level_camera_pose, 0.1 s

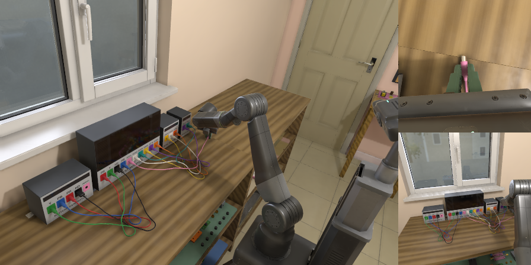R 148 836 1352, 14 91 40, 95 0 -32, 10. Base. Camera 851, 6 52 85, 99 -11 0
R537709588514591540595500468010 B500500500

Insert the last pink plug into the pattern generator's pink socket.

R536702585513591540595500468000
